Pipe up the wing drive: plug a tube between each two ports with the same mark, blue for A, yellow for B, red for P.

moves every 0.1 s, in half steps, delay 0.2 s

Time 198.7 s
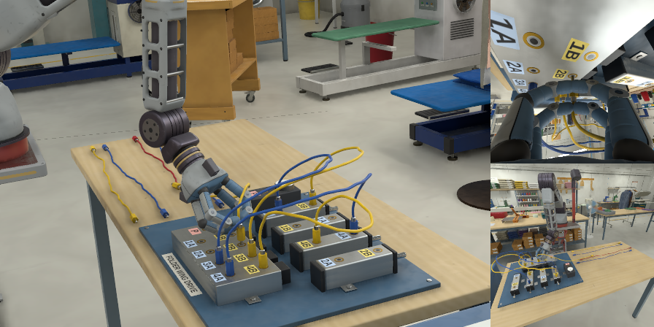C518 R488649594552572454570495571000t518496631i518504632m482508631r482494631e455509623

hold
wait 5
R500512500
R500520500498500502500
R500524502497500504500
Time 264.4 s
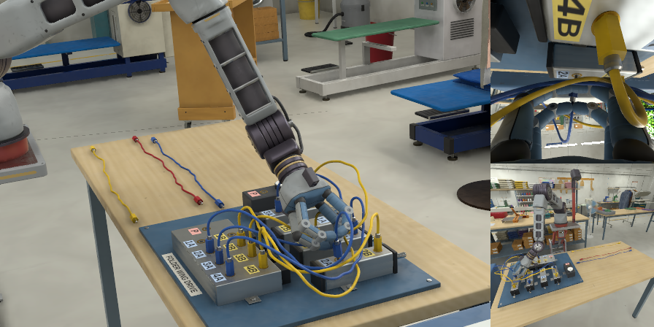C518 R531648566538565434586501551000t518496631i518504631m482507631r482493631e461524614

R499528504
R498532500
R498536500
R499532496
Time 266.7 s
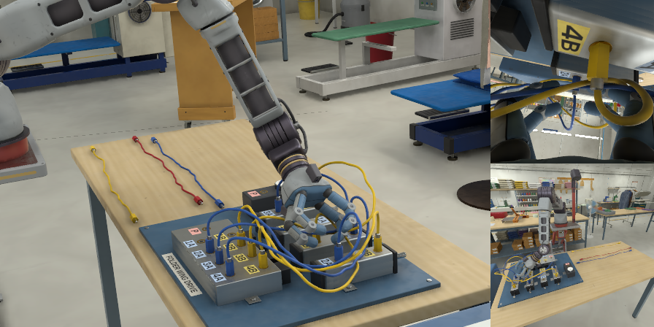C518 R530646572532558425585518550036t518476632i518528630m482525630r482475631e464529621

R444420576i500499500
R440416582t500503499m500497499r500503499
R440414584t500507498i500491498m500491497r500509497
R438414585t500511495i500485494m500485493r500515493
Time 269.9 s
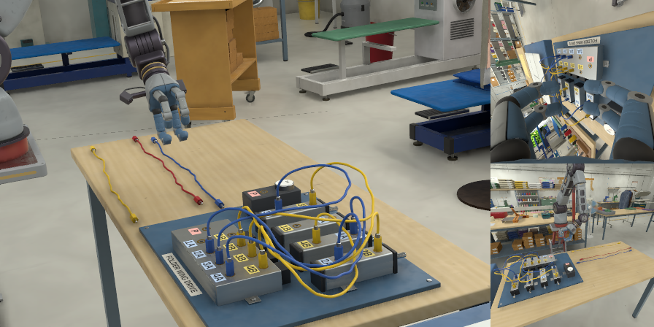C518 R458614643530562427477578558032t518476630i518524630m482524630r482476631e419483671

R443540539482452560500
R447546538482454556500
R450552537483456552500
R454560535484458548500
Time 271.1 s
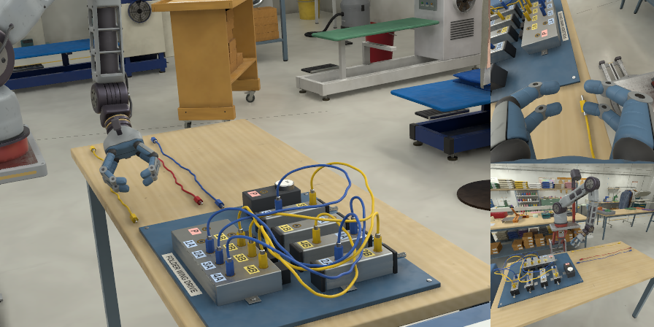C518 R429651665526567431404512475032t518476630i518524630m482524630r482476631e413514709

R485532513497486514500
R493516507498494508500
hold
R500502500
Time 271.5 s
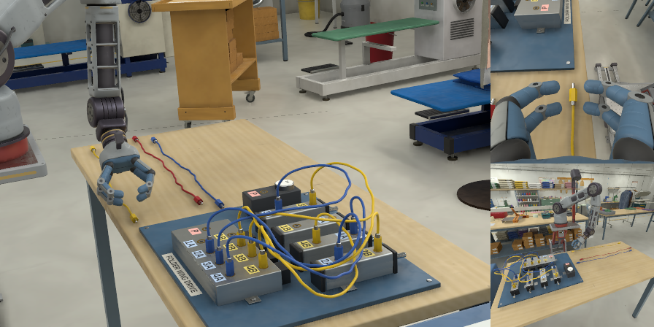C518 R426658668526568431407500465032t518476630i518524630m482524630r482476631e411521714

hold
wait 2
R500510498502502500500t500504500i500497500m500497500r500503500
R502518498502506500500t500506500i500495500m500495500r500505500
R502524498r500505500
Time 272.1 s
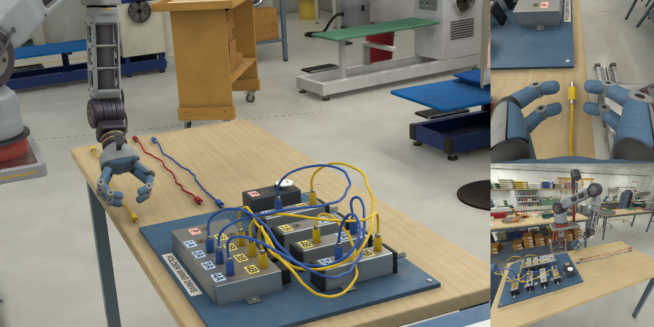C518 R426659668526568431406500465032t518476630i518524630m482524630r482476631e411521714

R500522500t500503500i500495500m500495500r500505500
R500520502t500502500i500495500m500495500r500505500
R500518502t500502500i500495500m500495500r500505500
R500514500t500503500i500495500m500495500r500505500
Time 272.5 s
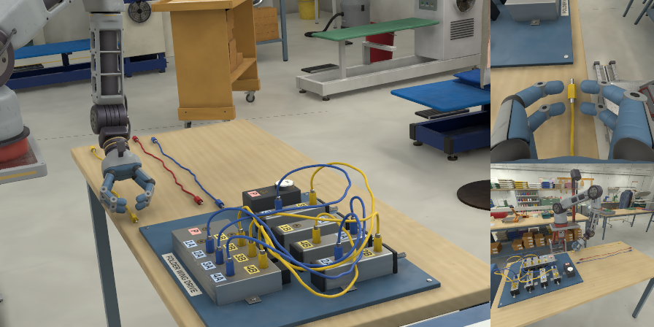C518 R426663667524568431405500467020t518482630i518518630m482518630r482482631e413525714

R500510500t500503500i500495500m500495500r500505500
Rt500504500i500495500m500495500r500505500
Rt500504500i500495500m500495500r500505500
R500500500t500504500i500495500m500495500r500505500
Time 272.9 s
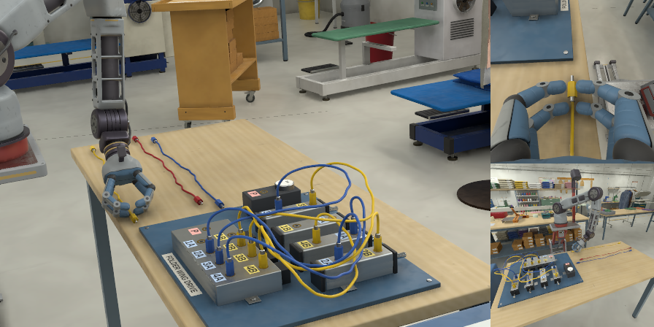C518 R426666667524568431405500467011t518485631i518512630m482512631r482488631e413528715

Rt500504500i500495500m500495500r500505500
Rt500504500i500495500m500495500r500506500
Rt500504500i500495500m500494499r500506499
Rt500505500i500495500m500498499r500502499
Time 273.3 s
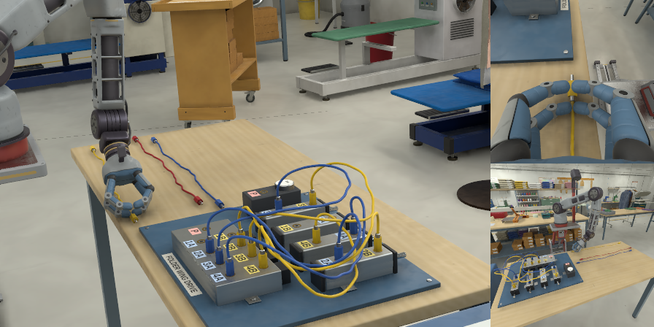C518 R426666667524568431406500467000t518491631i518506631m482508632r482492632e413528715

Ri500495499r500502498
R500500500t500506499i500495499
R500490500t500506498r500502498
R500476500t500507498
R500452500t500508494i500487491m500488493r500512493
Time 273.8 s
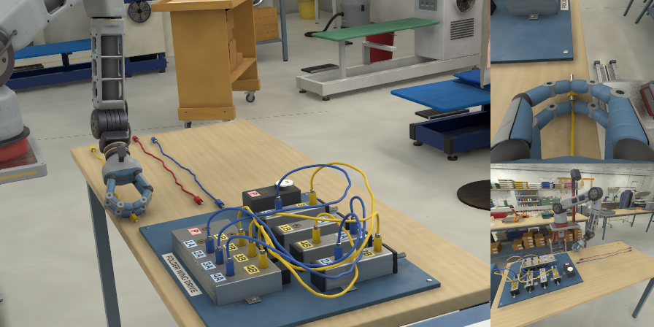C518 R426666667524569431406500467000t518493632i518505633m482508632r482492632e413528715

R502430498501502496500t500516486i500474479m500476482r500525482
R512406492505512485500t500523477i500465464m500467469r500534468
R526388485512524472500t500525475i500464460m500465464r500535463
R537378479519536459500t500524476i500464461r500535464
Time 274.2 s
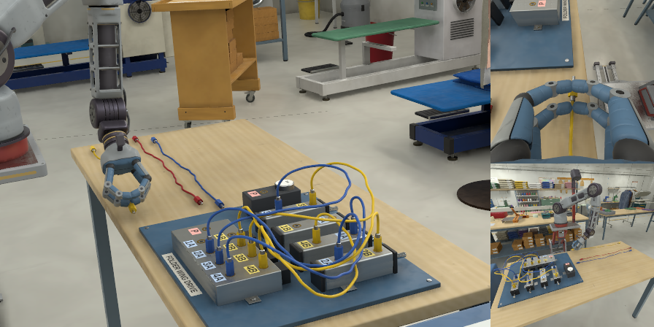C518 R426657668524569431405501468000t518495632i518505633m482507631r482492632e412519712

R546380475523544450500
R553394470523548446500t500524477i500464462
R556412465526548444500
R559436459528550444500
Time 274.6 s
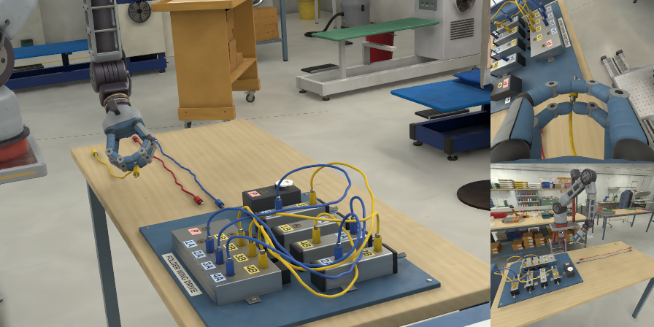C518 R433633664527570434405529492000t518496631i518505632m482507631r482492631e409495696

R564458456528550442500
R569480451530550445500
R570494449532550445500
R571504443534552446500
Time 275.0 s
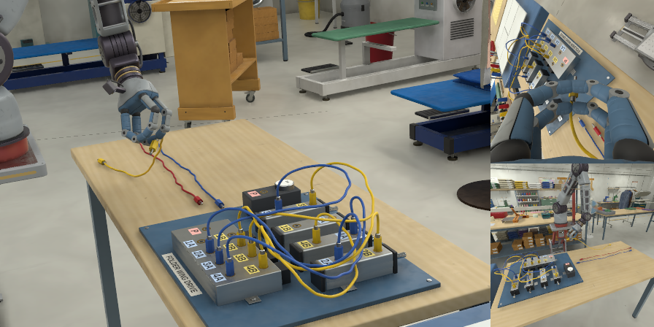C518 R447618654533571438432563536000t518496631i518505632m482507631r482492631e412481676

R569508443534552446500
R566510438533550448500
R562510437535550448500
R559508432537552448500
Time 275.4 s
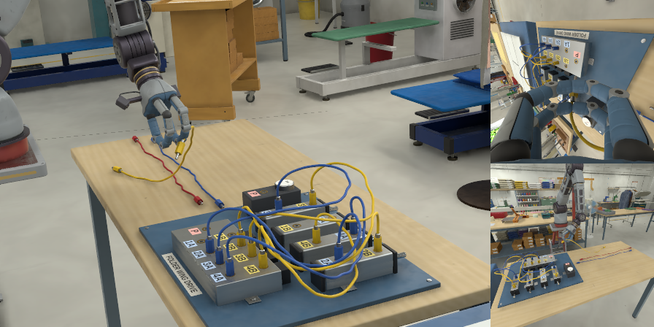C518 R460619644537572441471569566000t518496631i518505632m482507631r482492631e419481668

R555508432539552449500
R551510429539550451500
R545514428538550453500
R539524430537548457500
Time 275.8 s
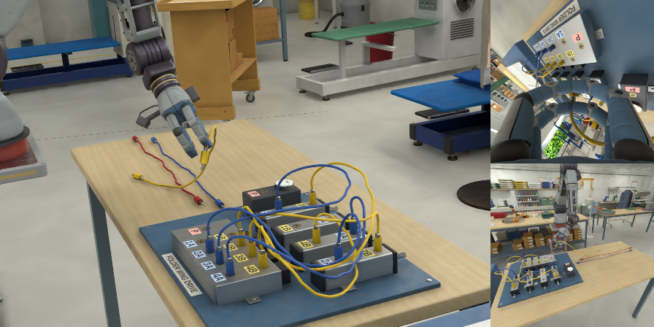C518 R474621629543572446527547584000t518496631i518505632m482507631r482493631e429483653

R533540437535544460500
R525560448532538466500
R515574458526532471500
R506574471519522477500
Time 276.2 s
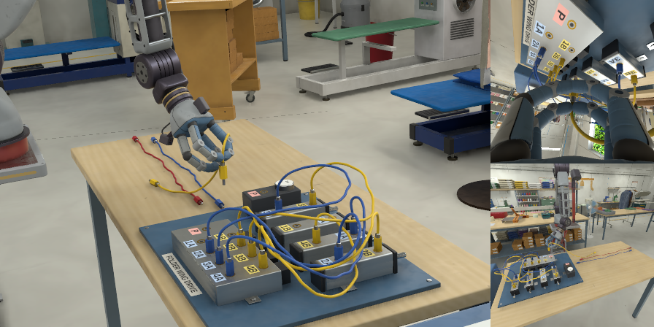C518 R481626616547572449560517578000t518496631i518505632m482507631r482493631e436487645

R500568482513514484500
R496554491508508491500
R497536495505506495500
R498518500
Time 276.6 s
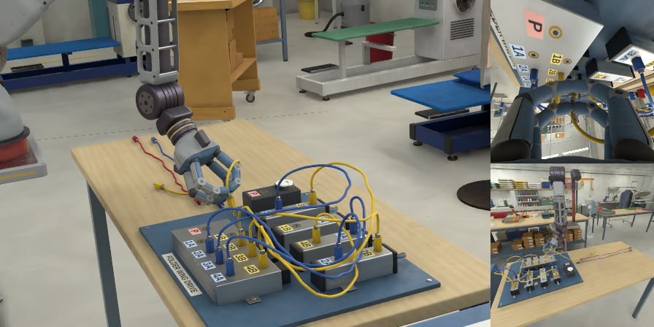C518 R483642609550572451574494567000t518496631i518505632m482507631r482493631e451503640

hold
R500502500
hold
hold
